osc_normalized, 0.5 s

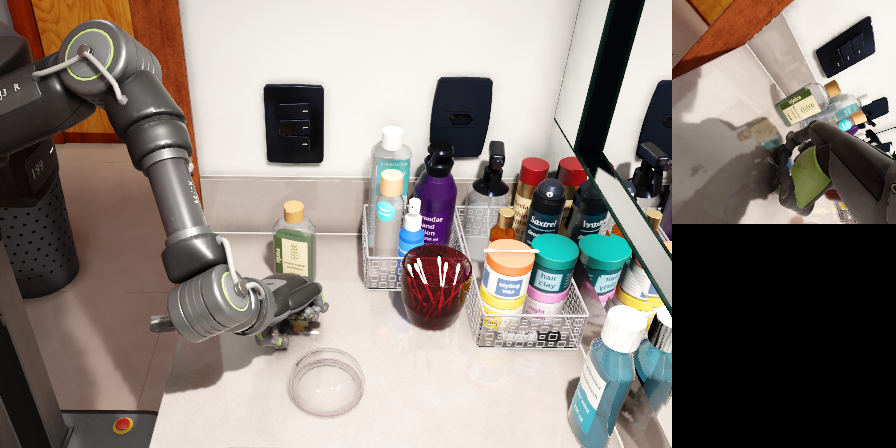R 504 -231 4, 31 10 -95, 32 93 20, 0, tips 18 36 98, 24 50 100, 6 50 71, -12 46 64, -26 44 58. Camera 552 -874 630, 1 82 -58, 100 0 1

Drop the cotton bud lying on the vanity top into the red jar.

[0.003, 0.004, 0.026, 0.000, 0.000, 0.000, 1.00, 0.000, 0.000, 0.000, 0.000, 0.000, 0.000, 0.000, 0.000, 0.000, 0.000, 0.000, 0.000, 0.000, 0.000, 0.000]
